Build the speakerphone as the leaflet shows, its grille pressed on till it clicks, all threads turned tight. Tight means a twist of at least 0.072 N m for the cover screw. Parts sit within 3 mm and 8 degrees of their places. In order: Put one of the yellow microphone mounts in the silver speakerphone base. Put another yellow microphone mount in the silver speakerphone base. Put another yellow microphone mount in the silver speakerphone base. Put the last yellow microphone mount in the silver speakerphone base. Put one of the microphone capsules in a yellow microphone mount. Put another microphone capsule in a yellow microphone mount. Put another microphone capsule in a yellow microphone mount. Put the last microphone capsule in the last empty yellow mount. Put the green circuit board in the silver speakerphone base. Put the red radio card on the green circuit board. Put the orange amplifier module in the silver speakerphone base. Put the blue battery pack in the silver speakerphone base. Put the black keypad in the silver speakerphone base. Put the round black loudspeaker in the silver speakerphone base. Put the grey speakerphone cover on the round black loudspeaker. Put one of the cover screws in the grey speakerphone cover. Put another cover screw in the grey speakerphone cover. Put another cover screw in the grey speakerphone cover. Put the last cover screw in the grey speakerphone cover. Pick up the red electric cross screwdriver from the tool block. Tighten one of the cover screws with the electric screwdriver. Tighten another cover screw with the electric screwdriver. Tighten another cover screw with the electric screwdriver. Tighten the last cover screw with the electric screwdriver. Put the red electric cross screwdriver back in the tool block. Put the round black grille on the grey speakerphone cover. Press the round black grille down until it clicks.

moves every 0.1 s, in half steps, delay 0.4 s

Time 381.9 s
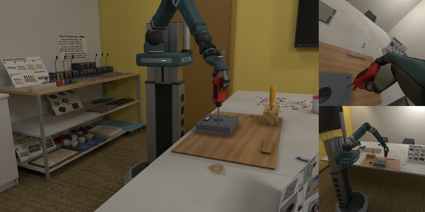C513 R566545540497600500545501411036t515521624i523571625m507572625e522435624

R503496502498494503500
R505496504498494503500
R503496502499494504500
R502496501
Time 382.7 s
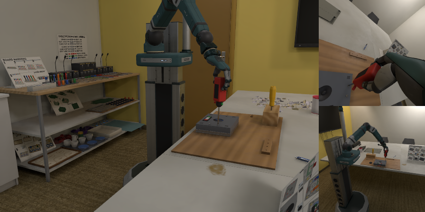C513 R567545540494600499550502414036t517521624i523572625m507571625e523435624

hold
R497492500
Rt504533489
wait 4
R496492499500504497500t503532489
R492492497501508496500
R490492497502508497500
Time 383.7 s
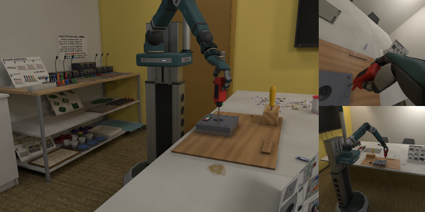C513 R567545540494600499550502414036t517521624i523572625m507571626e523435625

R491492498502508497500
R491492498501508496500
R490492497501508496500
hold
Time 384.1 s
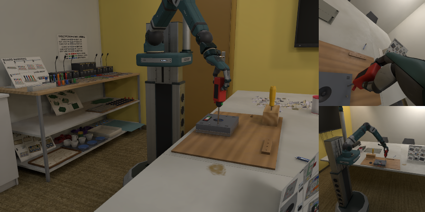C513 R566545540496600499547501412036t516521624i523571625m507572626e523435624

R494492498501504498500
hold
hold
hold
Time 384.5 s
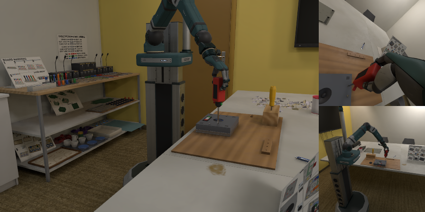C513 R565545539499600501543501410036t515521624i523571625m507572626e522434624

R496494502500500500500
R499494502499498502500
R502494504498494503500
R505494504499494504500
R505494504499494504500
R505494504498494503500
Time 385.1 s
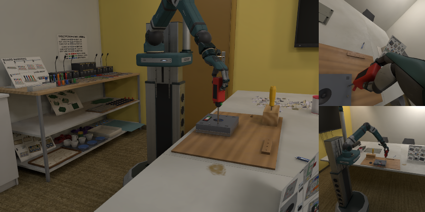C513 R565545539499600501543501410036t514521624i523571625m507572626e522435624

R503494505498494503500
R502496504500496503500
hold
hold
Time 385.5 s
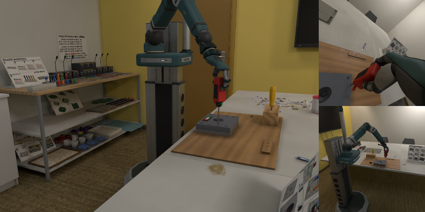C513 R566545540496600500547501412036t516521624i523572625m507572626e522435624

hold
R503488505500498500500
R510478513
R528474532500494500500
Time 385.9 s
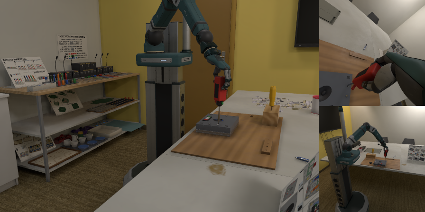C513 R567544540495600499550502413036t518521624i523572625m507571626e523434625

R546478554500488500500
R561482568500486500500t501532490i499483496m499484494
R567486576500484500500
R572488577501484498500
